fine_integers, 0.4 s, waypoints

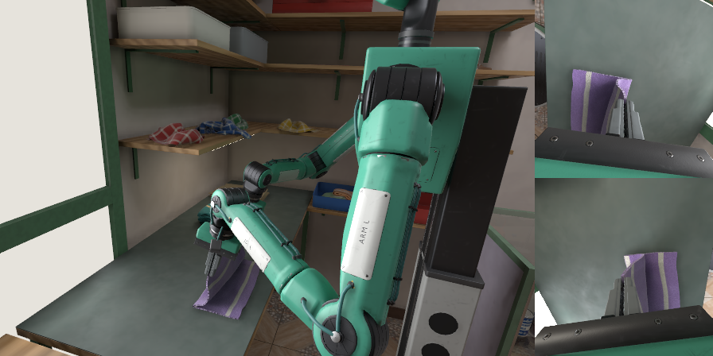R 501 -1 928, 26 6 -96, -96 -12 -27, 3. L 461 249 927, 26 0 -97, 96 15 26, 3. Base. Camera 96 839 1387, 33 -90 -28, -93 -36 5
50086,-122,92774,-21885,19209,-2355,289,46070,24854,92691,19137,22209,2527,289,0,0,0

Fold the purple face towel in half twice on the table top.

54970,618,94141,-22383,19656,-1621,463,50915,25502,93955,19538,22666,1636,423,6,-2,10
